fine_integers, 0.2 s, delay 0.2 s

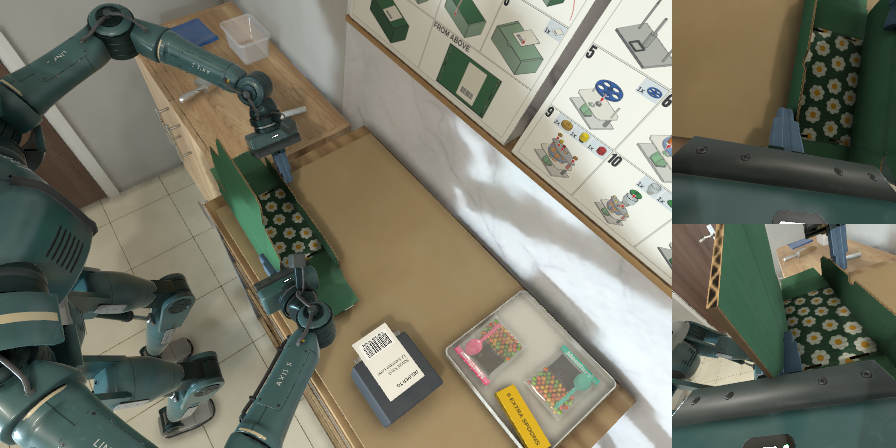R 420 -137 80, -8 92 -37, 100 6 -6, 3. L 546 43 75, 4 -52 -85, -100 -5 -1, 0. Base. Camera 354 -522 815, 27 46 -85, 88 -47 2
41979,-13739,8039,-14464,-14813,-9113,273,54587,4337,7506,19660,-18748,5695,0,0,0,0

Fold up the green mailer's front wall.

42025,-13735,7444,-14660,-14682,-9103,0,52097,4131,6664,19640,-18719,5653,29,-11,-17,0
